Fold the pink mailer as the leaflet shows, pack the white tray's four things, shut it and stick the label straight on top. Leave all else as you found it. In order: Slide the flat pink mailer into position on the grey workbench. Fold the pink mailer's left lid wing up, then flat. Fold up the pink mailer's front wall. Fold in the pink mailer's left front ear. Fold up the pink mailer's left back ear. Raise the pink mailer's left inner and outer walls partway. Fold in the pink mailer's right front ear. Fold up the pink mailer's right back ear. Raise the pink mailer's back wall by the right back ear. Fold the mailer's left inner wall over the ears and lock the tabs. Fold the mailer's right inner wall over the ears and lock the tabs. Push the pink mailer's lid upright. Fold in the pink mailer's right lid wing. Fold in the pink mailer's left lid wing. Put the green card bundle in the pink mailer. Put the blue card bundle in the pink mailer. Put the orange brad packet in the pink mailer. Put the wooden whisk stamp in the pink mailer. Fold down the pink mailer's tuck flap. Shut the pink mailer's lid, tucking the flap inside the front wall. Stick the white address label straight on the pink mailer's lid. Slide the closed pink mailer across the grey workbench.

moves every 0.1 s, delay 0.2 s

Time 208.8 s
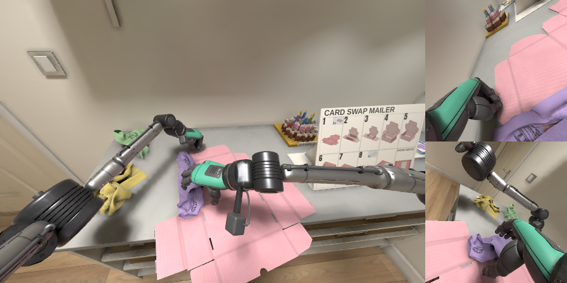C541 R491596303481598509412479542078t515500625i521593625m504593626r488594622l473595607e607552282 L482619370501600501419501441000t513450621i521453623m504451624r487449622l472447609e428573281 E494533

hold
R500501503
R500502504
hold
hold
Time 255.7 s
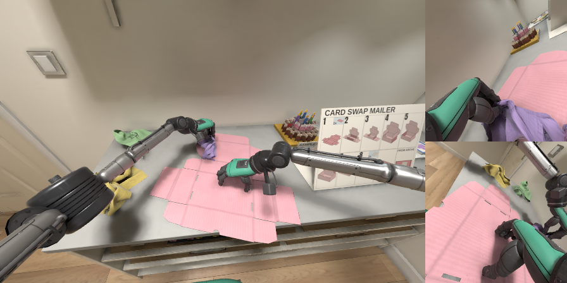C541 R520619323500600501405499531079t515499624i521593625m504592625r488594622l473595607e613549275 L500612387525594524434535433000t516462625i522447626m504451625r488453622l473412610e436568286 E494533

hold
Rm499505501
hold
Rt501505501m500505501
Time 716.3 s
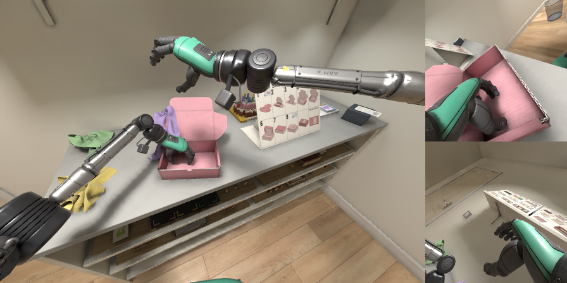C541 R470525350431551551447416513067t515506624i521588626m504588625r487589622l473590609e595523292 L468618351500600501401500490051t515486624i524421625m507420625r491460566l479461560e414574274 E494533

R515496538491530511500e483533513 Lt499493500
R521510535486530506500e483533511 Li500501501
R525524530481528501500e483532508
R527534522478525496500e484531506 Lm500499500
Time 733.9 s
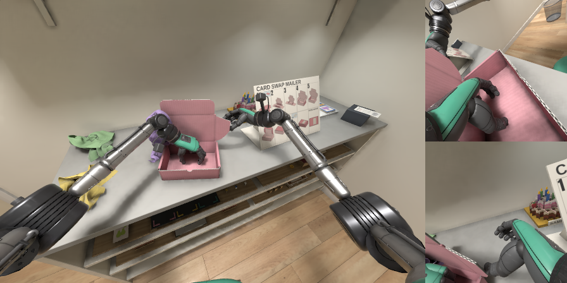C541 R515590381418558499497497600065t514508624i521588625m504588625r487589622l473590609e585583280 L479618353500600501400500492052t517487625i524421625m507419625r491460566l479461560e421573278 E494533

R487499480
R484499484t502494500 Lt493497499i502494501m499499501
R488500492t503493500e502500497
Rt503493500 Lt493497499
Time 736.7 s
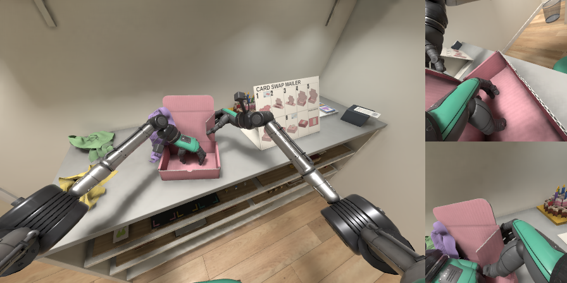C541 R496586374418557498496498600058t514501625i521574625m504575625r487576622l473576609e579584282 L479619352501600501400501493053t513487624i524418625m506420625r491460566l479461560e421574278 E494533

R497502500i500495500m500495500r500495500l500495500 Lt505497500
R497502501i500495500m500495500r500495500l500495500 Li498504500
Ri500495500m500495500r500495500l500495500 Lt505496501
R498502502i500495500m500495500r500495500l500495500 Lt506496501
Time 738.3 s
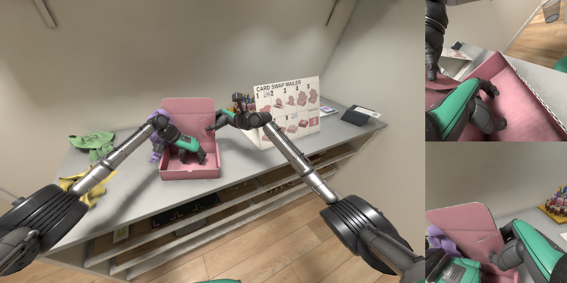C541 R494586373418557498496498600003t516531623i522549621m505550621r488556622l472557609e579585281 L480619353501600502400501494053t514487625i524419626m506419626r491460566l479461560e421573278 E494533

Rt501515494i498479491m500490498
Rt502520493i498484491m500494497
Rt502523492i498487493m500496498 Li500504500m500499500
Rt502517496i499492496m500497499 L497514498
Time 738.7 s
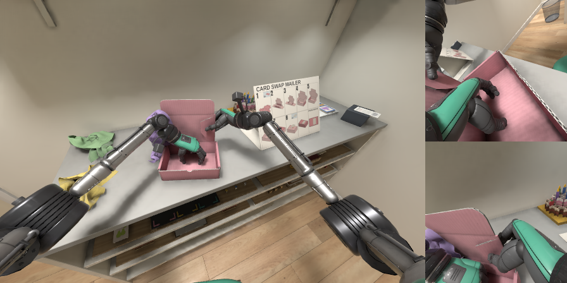C541 R495586373418557498496498600002t515525624i520542622m505543623r487547622l472549609e579585281 L480619353500600502400500494052t514487625i523421625m506419625r491460566l479461560e421573279 E494533

Rt501505500i500497499m501499500 L497504496t508494499
Rt500499500i500499500m500500499r500501500l500501500 L497492493m501500500
Rt500499499i500501500m501501499r500502500l500502500 L497477490t503498499i501503500m501501500
R501501500t499499499m500502500r500503500l500503500 L497464487t495503500i501498500m500501500e482492497
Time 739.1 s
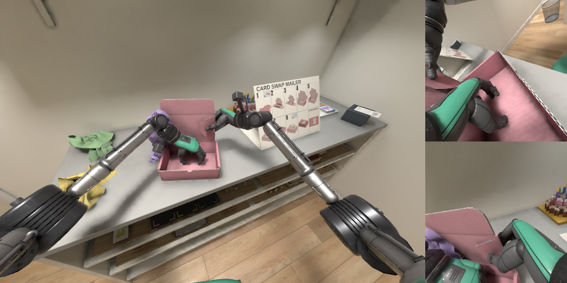C541 R495586373418557498496498600005t515524624i521543623m505544623r488547622l472549609e579584280 L479618350500600500400500493046t522482624i523424625m506419625r491460566l479461560e419574277 E494533

R506502500t499499499i500504501m501503500r500504500l500504500 L494461484499498500500t493505501i500496500
R513502501t500497500i501511501m501510501r500508500l499508500 L488463485497495499500i500496500
R519502499t500493500i500528501m501519502r500515501l500518500 L477468488495489498500
R523501497t500488501i500535498m499521502r500523500l501518501 L467474489493484498500t499501500
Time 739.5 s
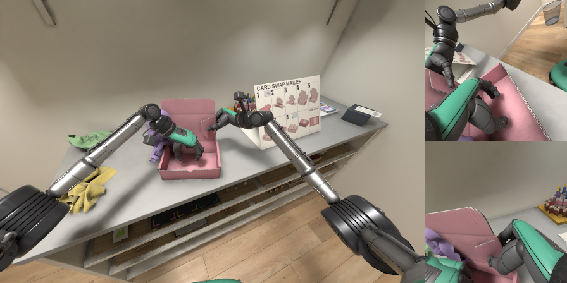C541 R497586373418557498496498600013t515519623i521546624m506548623r488552622l472554609e580584280 L476602345500600500401500490051t516486625i524421625m506420625r491460566l479461560e412570275 E494533

R526500499t500482500i499532498m499521501r500524500l501521500 L461477490492482498500
R527499503t500485500i500520501m499519501l500520500 L460478491491481497500
R526501507t500490500i500510502m499519500r500514500l500516499 L461480492491481497500
R523502509t500498500i500503502m499513500r500510500 L462482493492482497500
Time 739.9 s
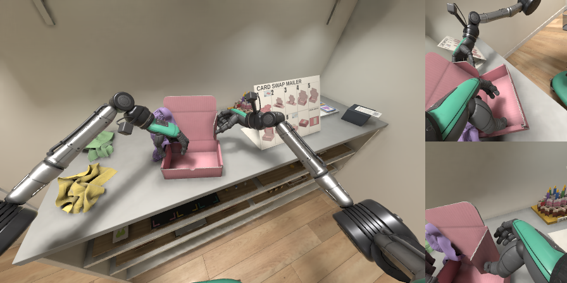C541 R508586373418557498496498600063t515502624i520585623m505575625r487579622l472582610e586584277 L462592340505599490406501465052t515487625i524420625m506420625r491460566l479461560e401568268 E494533

R514501506t500502500i500500501l500503499 L463488495493482495500
R505500502t500504500 L464494498493482493500
Rt500504500 L466500500494482492500
Rt500504500 L467503501495482492500
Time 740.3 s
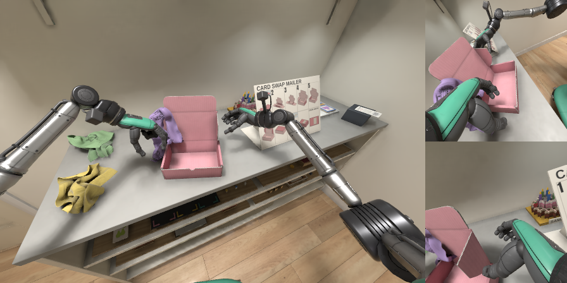C541 R514586376418557498496498600072t515501624i521588625m504588625r487589622l472590609e587583277 L447586338516597482419503442052t515487625i524420625m506420625r491460566l479461560e392567260 E494533

L467505502495482492500e486498479
R500500500t500502500 L468504502495482491500e487497480
L468505502495483491500
L468505501495483491500
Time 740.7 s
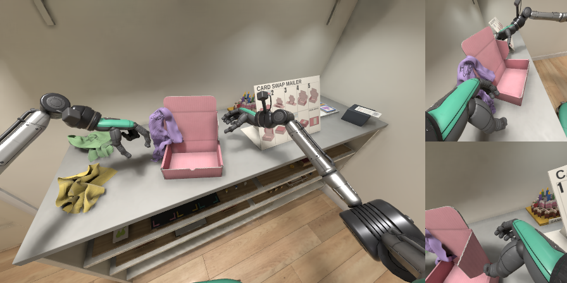C541 R514586376418557498496498600068t515505624i521588625m504588625r487589622l472590609e587583277 L434588339533593481437506422052t515487625i524420625m506420625r491460566l479461560e387567251 E494533

L471504501496484492500
L476503501497487494500
L486502501498492497500
hold
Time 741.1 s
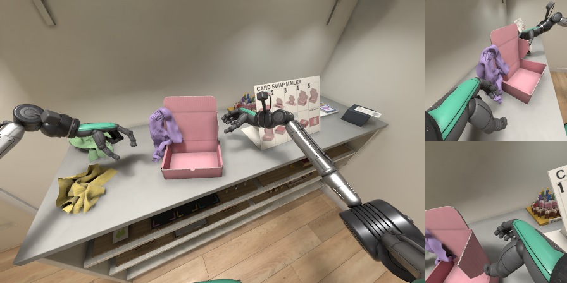C541 R514586376418557498496498600068t515505624i521588625m504588625r487589622l472590609e587583277 L422589339547587485457508410052t515487625i524420625m506420625r491460566l479461560e383566244 E494533

hold
hold
hold
L500500499
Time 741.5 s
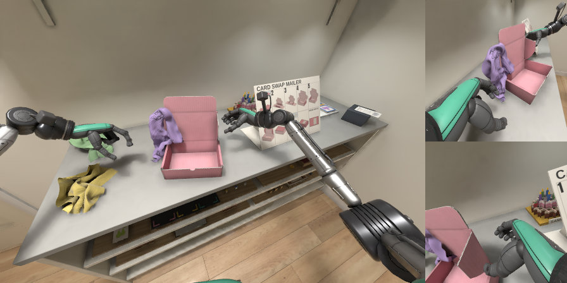C541 R514586376418557498496498600068t515505624i521588625m504588625r487589622l472590609e587583277 L421589340548587485460507409052t515487625i524420625m506420625r491460566l479461560e383566243 E494533

R500499498 L501501499
R501499498
R501499499
hold
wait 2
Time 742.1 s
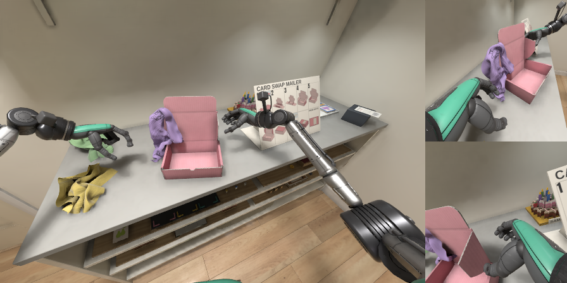C541 R514586375418557498496498600068t515505624i521588625m504588625r487589622l472590609e588583277 L421590339548587485459507409052t515487625i524420625m506420625r491460566l479461560e383566243 E494533

Lt500501500i500498501m500499500
Lt500508501i499490502m500494501r499501505l500501502
Lt500517500i498482500m499486501r498495532l502504516
Lt500521499i498483499m498479500r497466553l498486541
Lt500517498i498485497m498481499r493442546l493450544
Li499492498r498442521l492438524
Lr502470503l494455501
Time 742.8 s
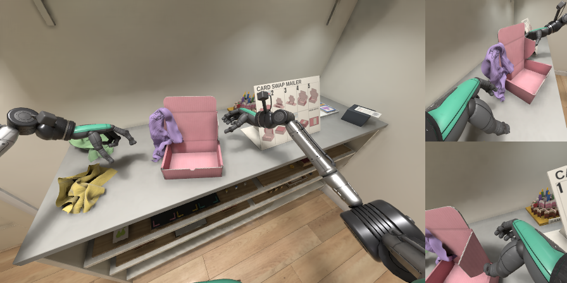C541 R514586375418557498496498600068t515505624i521588625m504588625r487589622l472590609e588583277 L421590339548587485459507409091t515507625i522400626m505401626r485442613l479457593e383566243 E494533

Lr503486498l500481494
R500500499t500502500i500499500m500499500l500498501 Lt500496501i500501500m500501500r502496498l501497498
R502500491502496498500t500506500i500495500m500495500r500496500l500493501 L497498506499497497500t500489501i500507501m500507500r501504499l501504502
R504501479505491495500t500506500l500494500 L494496516498494494500t500484501i500511501m500512500r500510499l500507503
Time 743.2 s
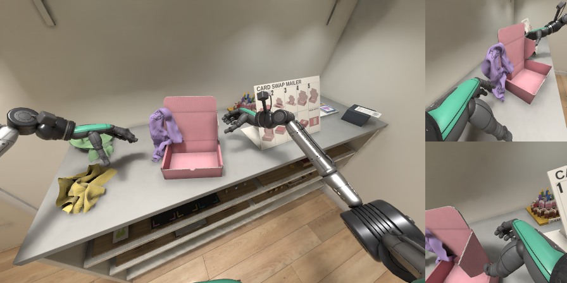C541 R514586375418557498496498600068t515505624i521588625m504588625r487589622l472590609e588583277 L421590339548587485459507409096t515512623i521394624m504394625r487396623l472400605e383566243 E494533

R505502471507487493500t500506500i500495500m500495500r500496500 L491494527498490491500t500488500i500514501m500512500r500511500
R504503468508484492500t500503500i500499500m500499500r500495500l500499499 L489493534497487489500t500495500i500506500m500511500r500510500l500502501
R503503468508483492500t501515499i500493500m500496500l500499500 L487493537497485487500t500498500i500505500m500505500r500505500l500503501
R502503468508483491500t500501500i500499500m499500500 L487493538497484486500t500497500i500501500m500499500r500503500
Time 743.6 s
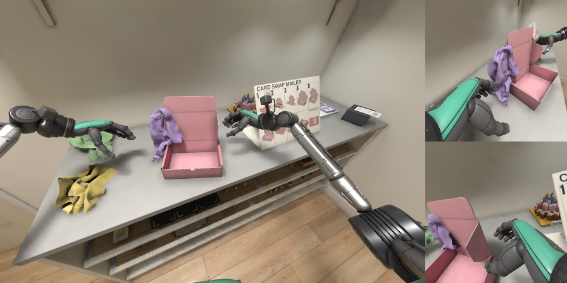C541 R516587366423564492483491598056t515512624i521582625m504583625r487584622l472584609e593583272 L419588348557581489470508405073t515496624i521408626m504407625r488406622l472407608e387568250 E494533

R500502470509483491500i500499500m500498500 L486492539497484487500t500492500i500503500m500499500
R497502472509483492500 L487492539496484487500t500499500i500501500
R495502474508483492500 L491494538497484488500t500502500i500501500m500503500
R493503476508483491500 L495496539497483489500
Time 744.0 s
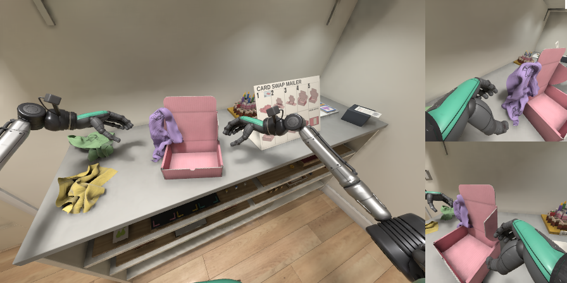C541 R517589353435574484458483589051t515515624i521580625m504581625r487581622l472583609e598582269 L414584364573568499492506401066t515491624i521411625m504409625r488411622l472410609e393566261 E494533

R491502479508483491500 L505500538499482492500
R489502481508483492500 L517506537500481496500t500501500
R488503484508484492500 L523509532500482499500e508507503
R486503487509484491500 L521507525500485500500
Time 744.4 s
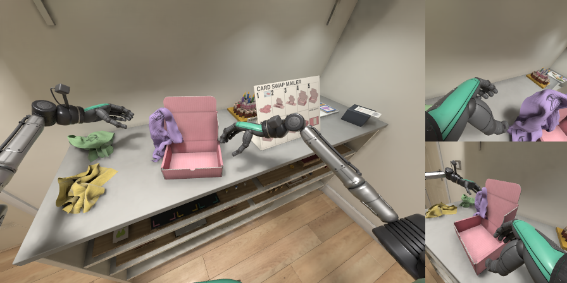C541 R514590344449583479436479574052t515513624i521580625m504580625r487581622l472583609e599580270 L414583380581557515516502401067t515494624i521411625m504412625r488411622l472410609e399566268 E494533

R484504490509484491500 L513504515501491500500
R483503493508483492500 L505502506501496500500
R482504495508484492500
R481504497509484491500 L500500500
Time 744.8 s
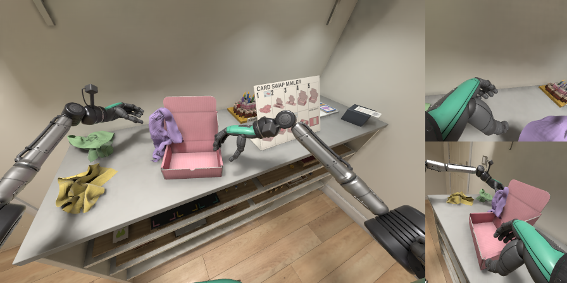C541 R509592338464591480418480554052t515513624i521580625m504580625r487581622l472583609e594579275 L421586390577557528533502406068t515494624i521411625m504412625r488411622l472410609e401567269 E494533

R481505499509484491500
R480505502509484492500
R480505504508484492500
R480505505508484492500
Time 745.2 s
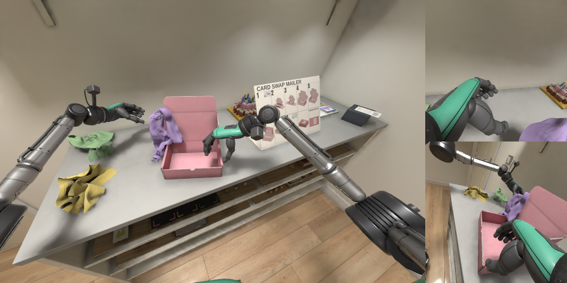C541 R501594338480597485406485531052t515513624i521580625m504580625r487581622l472583609e587578282 L421586390577557529534502406068t515494624i521411625m504412625r488411622l472410609e401567269 E494533

R480507506509484491500
R480509507509484492500
R484515507507487494500
R490522506505491496500
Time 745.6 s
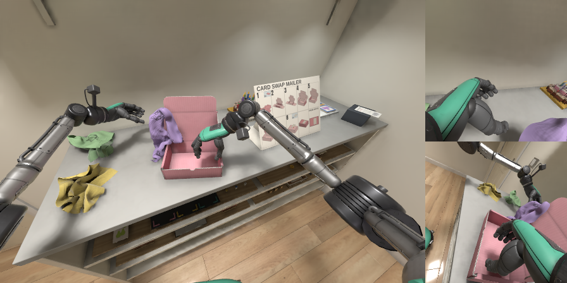C541 R493598340495600494400495507052t515513624i521580625m504580625r487581622l472583609e577574290 L421586390577557529534502406068t515494624i521411625m504412625r488411622l472410609e401567269 E494533

R496528504502495498500
R499529503501497499500
R500526503501498500500
R500521503500498500500
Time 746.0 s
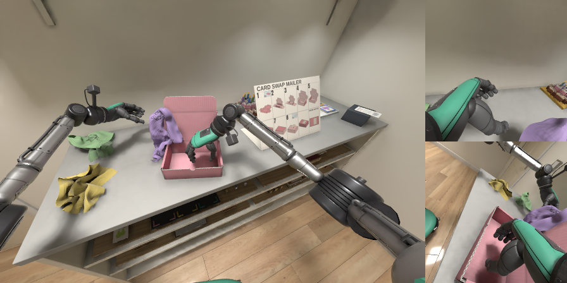C541 R490607343500600499400500494052t515513624i521580625m504580625r487581622l472583609e572576290 L421586390577557529534502406068t515494624i521411625m504412625r488411622l472410609e401567269 E494533

R500518502500498501500
R500517502
R500516502500499500500
R500515502500498500500
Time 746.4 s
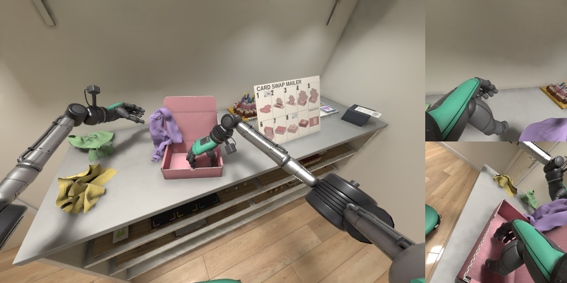C541 R490616344500600500400500491052t515513624i521580625m504580625r487581622l472583609e571578289 L421586390577557529534502406068t515494624i521411625m504412625r488411622l472410609e401567269 E494533

R500511501
hold
R501511501500500499500i500502500
hold
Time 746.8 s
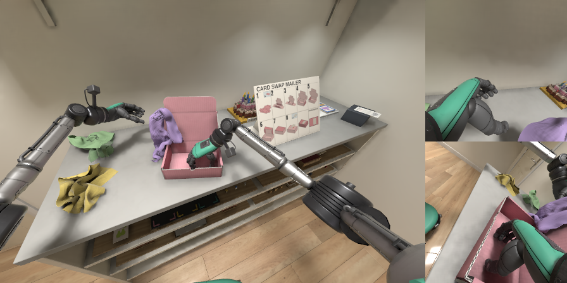C541 R489619345499600500401499489052t516513624i521579625m504580625r487581622l472583609e569578290 L421586390577557529534503406068t515494624i521411625m504412625r488411622l472410609e401568270 E494533

Rt499501501
Rt498502501i500503501
Rm499501501
Ri500504501 L499501503
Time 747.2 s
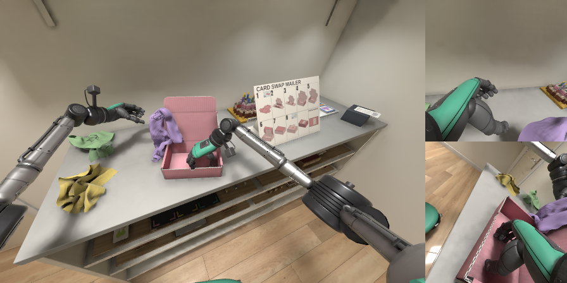C541 R489619345500600500401500489052t516512624i521579625m504580625r487581622l472583609e569578290 L421586390577557529534503406068t515494624i521411625m504412625r488411622l472410609e401568270 E494533

Rt497502500m500501500
hold
Ri501505500
hold
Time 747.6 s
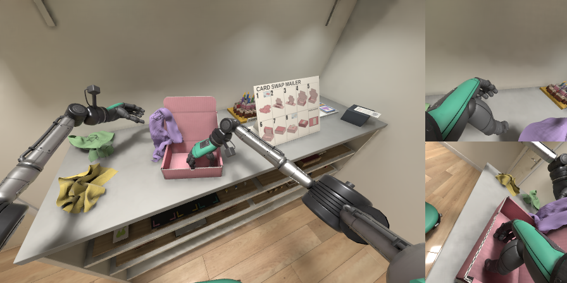C541 R489619345500600500401500489052t516513625i521579625m504581625r487581622l472583609e569578290 L421586390577557529533503406068t515494624i521411625m504412625r488411622l472410609e402567270 E494533

L499499502t500504500i500497500m500497500r500497500l500498499
Rt496502500i500505500m500499500 L497488499t500506500i500495500m500495500r500495500l500497499
L495475496i500496500
Ri500506500 L494462492500500502500
Rt495502500 L496456490501501505500l500499500
Ri500505501 L504459488502503510500l500498500
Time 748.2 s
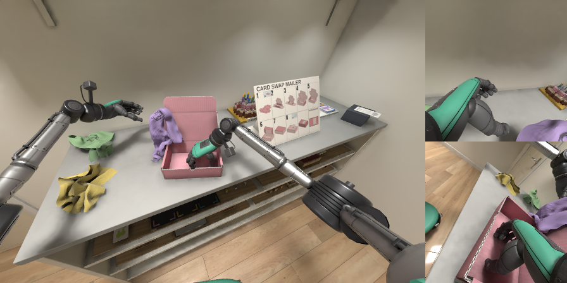C541 R489619345500600500401500489052t516513625i521580625m504581625r487581622l472583609e569578290 L419579389577557529534503406077t515499624i521407626m504407625r488406622l472407608e398565268 E494533

L513467488504505515500
L518473489505506518500
R502511501 L519477490505506519500
Rt495502499i500503500 L518479490504506518500
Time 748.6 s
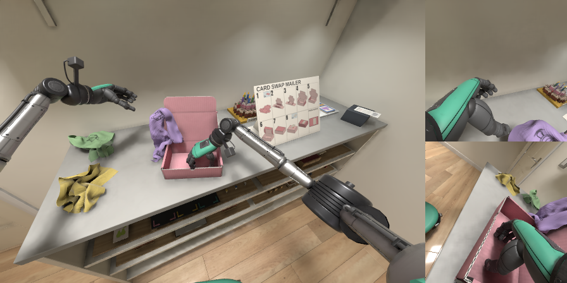C541 R489619345500600500401500490053t516513625i521581626m504580625r487581622l472583609e569578290 L422563383568568529528512405078t515500624i521407626m504407625r488406622l472407608e393560266 E494533

L519479490504506518500
L519479490505506518500e495486500
Ri500502500 L519480490505506518500
Rt494502500 L517481491504505517500
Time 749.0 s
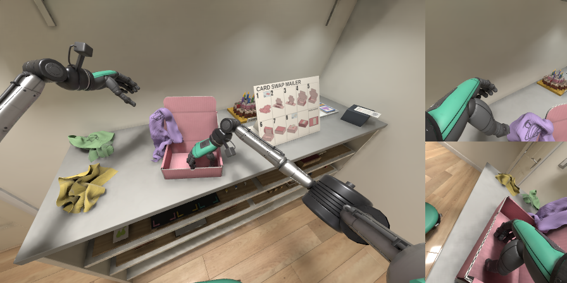C541 R489619345499600500401499490053t516513624i521582625m504580625r487581622l472583609e569578290 L429554378550582529515525404078t515500624i521407626m504407625r488406622l473407608e391555265 E494533

L514485493503504514500
Ri500501501m500501500 L508492497502503508500
Rt494503500
hold
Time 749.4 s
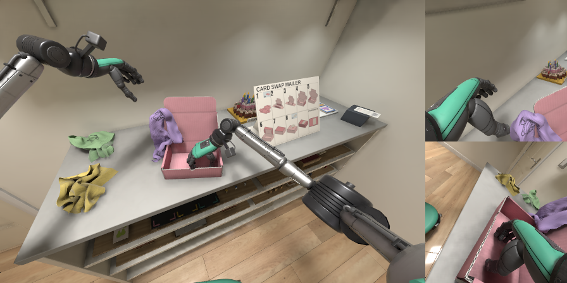C541 R489619345500600500401500490053t515513624i521582625m504580625r487581622l472583609e569578290 L435547374533589532502533406078t515500624i521407626m504407625r488406622l473407608e390552267 E494533

Ri501501500
Ri501501500 L500501502
Ri501500500 Ll500501500
Rm500499500 L502504503495499501500t500496500i500502500m500501500r500503500
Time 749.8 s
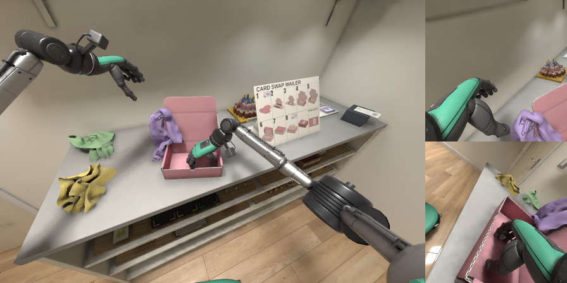C541 R489619345499600500401499490053t515513624i521581625m504581625r487581622l472583609e569578290 L435547374532589532501533406078t515500624i521407626m504407625r488406622l473407608e390552267 E494533

L505508504489499503500t501483501i500508501m500505500
L507510505484499504500t500494500i500503500m500502500l499497499
L508512505482499505500t500484499i500509500m500506499
Rt496502499i500499500 L508512504482498505500t499508499i500497499m500499500
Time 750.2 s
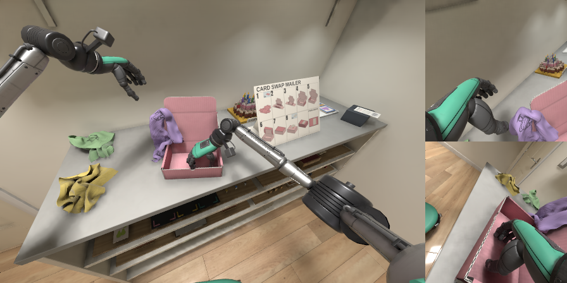C541 R489619345499600500401500490052t514513624i521581625m504580625r487581622l472583609e569578290 L437549374529594520502520402063t516489625i521412626m504410625r488409622l473411609e394549271 E494533

L508512504482498505500
Rt497502500 L508513504483498505500t500511500
Rm500501500 L509516504483499505500
Rt498502501 L508520504486499504500
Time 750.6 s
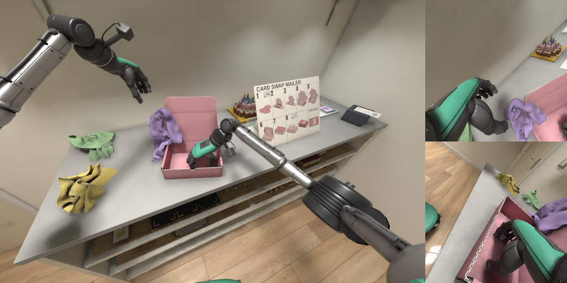C541 R489619345499600500401499490052t513513624i521581625m504580625r487581622l472583609e569578290 L440554374522597496504495400071t515496624i521410625m504409625r488409622l473409608e403543280 E494533

Rt499502500 L506522503491500503500
Rt499502500 L504524503495500502500
Ri499498500 L503525502496500502500
Ri499498501 L504525502497500502500
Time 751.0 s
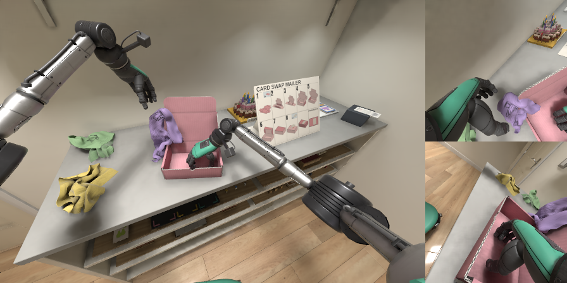C541 R489619345500600500401500489052t513514624i521581625m504581625r487581622l472583609e569578290 L442563374518597481505480402073t515497624i521409625m504409625r488409622l473409608e410542284 E494533

Rt500502501 L504523503497501501500
L503516503498501501500
Rt501502500 L501508502
hold
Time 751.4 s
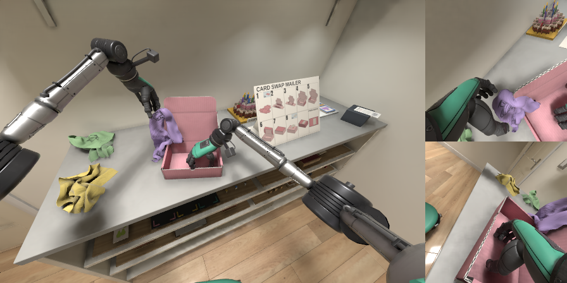C541 R489619345499600500401499489052t513514625i521581626m504581625r487581622l472583609e569578290 L444571374516596477504476403073t515497624i521409625m504409625r488409622l473409608e412545285 E494533

hold
Rt502502500 Lt500497500i500505500m500503500r500503500l500504501
Lt500495500i500506500m500505500r500505500l500505501
Ri500498499 Li500506500m500505500r500505500l500504500
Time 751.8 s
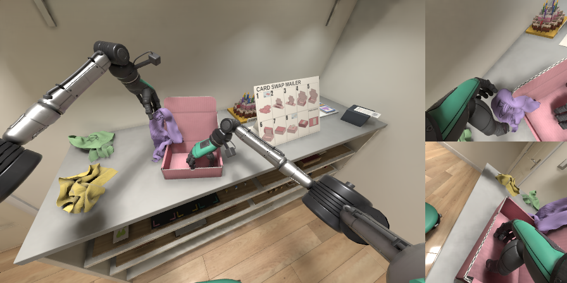C541 R489619345499600500401499489052t513513624i521580626m504581625r487581622l472583609e569578290 L444572374515596477504476403071t515497624i521411625m504410625r488410622l473410609e411545285 E494533

Rt503501500 Lt500496500i500506500m500505500r500505500l499499499
Lt500496500i500506500m500505500r500505500l499497498
Ri499498500 Lt500496500i500505500m500505500r500505500l499497498
Lt500496500i500505500m500505500r500505500l499492498
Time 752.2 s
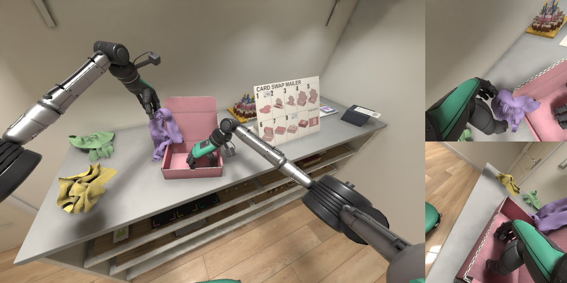C541 R489619345500600500401500489052t514513624i521581625m504581625r487581622l472583609e569578290 L444572374515596477504476403058t515491624i521419625m504417625r488416622l473417611e412545285 E494533

Rt503502501 Lt500496500i500505500m500505500r500505500
Lt500496500i500505500m500505500r500505500
Rt504502501i499497501 Lt500496500i500504500m500505500r500505500
Lt500496500i500504500m500505500r500505500
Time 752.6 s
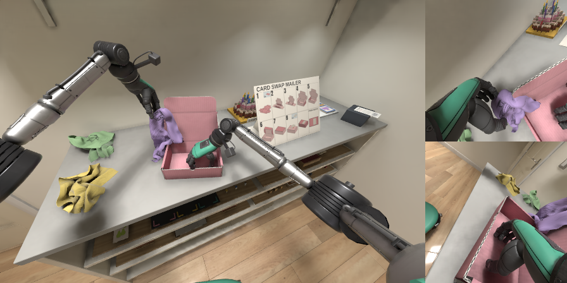C541 R489619345500600500401500489052t514514624i521581625m504581625r487581622l472583609e569578290 L444572374515596477504477403047t515486624i521425625m504423625r488423622l472410609e412545285 E494533

Ri499497500 Lt500496500i500504500m500505500r500505500
Lt500496500i500504500m500505500r500505500
Lt500496500i500504500m500505500r500505500
Rt504501500 Lt500496500i500504500m500505500r500505500
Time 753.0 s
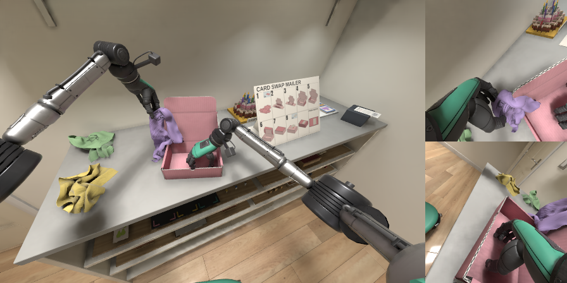C541 R489619345500600500401500489052t514514625i521580625m504581625r487581622l472583609e569578290 L444572374515596477504476403036t515481624i521430625m504430626r488429622l472410609e412545285 E494533

Lt500496500i500504500m500505500r500505500
Lt500496500i500504500m500505500r500505500
Rt505501500 Lt500495500i500504500m500505500r500505500
Ri500498500 Lt500495500i500504500m500506500r500505500
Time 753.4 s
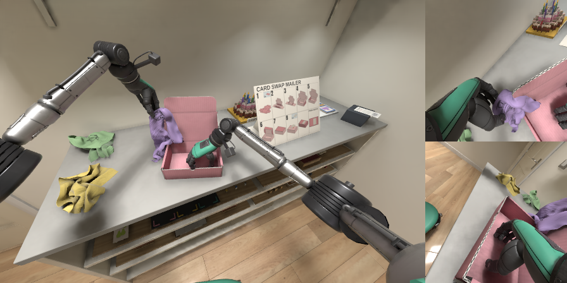C541 R489619345500600500401500489052t514513624i521580625m504581625r487581622l472583609e569578290 L444572374515596477504476403026t515477625i521435625m504436626r488436622l472410609e412545285 E494533

Lt500495500i500504500m500506500r500505500
Lt500495500i500504500m500506500r500505500
Lt500496500i500504500m500506500r500505500
Lt499496500i500505500m500506500r500505500
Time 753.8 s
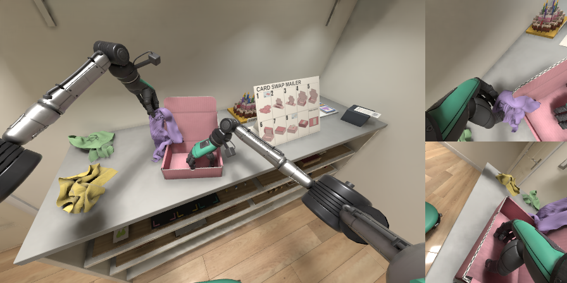C541 R489619345499600500401499489052t515513624i521580625m504581625r487581622l472583609e569578290 L444572374515596477504476403014t516471625i521440625m504443626r488442622l472410609e412545285 E494533

Lt499495500i500505500m500506500r499505500
Lt500495500i500505500m500506499r499505500
Lt500495500i500505500r500506500
Lt500495500i500505500
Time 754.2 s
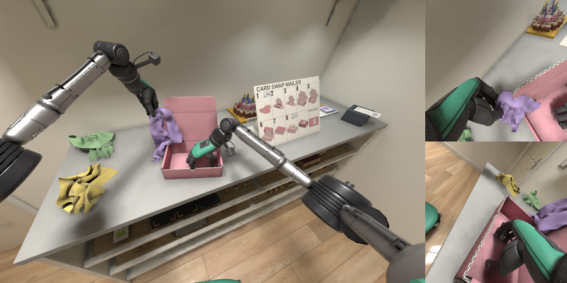C541 R489619345499600500401499489052t515513624i521580625m504581625r487581622l472583609e569578290 L444572374515596477504476403002t515465625i521446626m504451626r487448622l472410609e412545285 E494533

Rt505502501 Lt500494500i500506499m500502500
Ri499499501 Lt500492499i500506498
Lt501488497i499507498m500504498
L500500500501500500500t502478491i498513495m500509495l500501500
